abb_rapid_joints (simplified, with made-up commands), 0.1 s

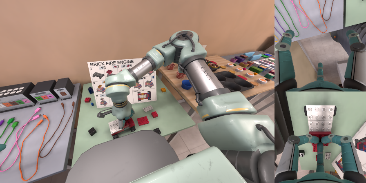R joints 106 17 -107 126 -110 84 -76, 346 -30 77, 0 0 -100, 92 -38 0, 7, tips 0 -12 132, 10 6 132, -10 6 132. L joints 129 86 -95 131 -126 150 -87, 269 409 230, 0 0 -100, 25 -97 0, 142, tips 0 82 147, 71 -41 147, -71 -41 147. Torso joints 269. Base. Head -18 45. Camera 102 -23 527, 67 -22 -71, -31 -95 0
T_ROB_R: MoveAbsJ [105.6,16.6,-107.2,126.0,-109.7,84.5,-75.6], v10, fine, tool0;
T_ROB_R: g_MoveTo 7.4;
T_ROB_R: Set_thumb [0.0,-11.8,132.3];
T_ROB_R: Set_index [10.2,6.0,132.3];
T_ROB_R: Set_middle [-9.9,5.7,132.4];
T_ROB_L: MoveAbsJ [129.4,86.3,-95.2,130.7,-126.4,149.9,-87.4], v10, fine, tool0;
T_ROB_L: g_MoveTo 142.1;
T_ROB_L: Set_thumb [0.0,82.0,146.6];
T_ROB_L: Set_index [71.1,-41.0,146.5];
T_ROB_L: Set_middle [-71.1,-41.0,146.5];
Set_torso [269.0];
Set_base [0.0,0.0,0.0];
Set_head [-17.9,44.9];

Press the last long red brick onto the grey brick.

T_ROB_R: MoveAbsJ [104.2,16.3,-108.4,125.9,-111.4,83.7,-74.7], v60, fine, tool0;
T_ROB_R: g_MoveTo 7.5;
T_ROB_R: Set_thumb [0.0,-11.6,133.0];
T_ROB_R: Set_index [10.1,6.5,133.1];
T_ROB_R: Set_middle [-10.2,5.6,133.2];
T_ROB_L: MoveAbsJ [129.3,86.2,-95.3,130.6,-126.4,149.8,-87.3], v10, fine, tool0;
Set_base [-0.1,0.0,0.0];
